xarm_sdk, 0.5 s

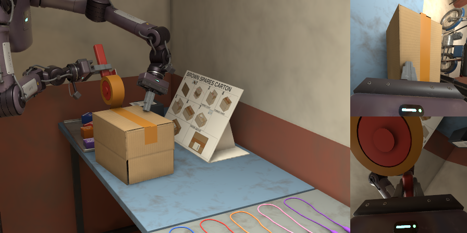R 389 134 1152, 89 45 1, -39 78 -49, 22. L 529 -13 1028, -30 -48 -82, -82 -31 48, 0. Base. Camera 435 -1675 1511, 11 95 -30, 99 -12 -1
right.set_servo_cartesian([389.2, 133.7, 1152.0, -89.3, 60.9, -62.9])
right.set_gripper_position(171)
left.set_servo_cartesian([529.3, -12.6, 1027.8, 149.7, -17.6, -59.5])
left.set_gripper_position(0)
base.move(0.0, 0.0, 0.0)

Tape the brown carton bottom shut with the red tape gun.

right.set_servo_cartesian([390.2, 134.4, 1154.9, -88.7, 60.7, -62.4])
right.set_gripper_position(0)
left.set_servo_cartesian([527.5, -10.3, 1019.9, 150.1, -16.8, -59.5])
left.set_gripper_position(3)
base.move(-0.1, 0.0, 0.0)
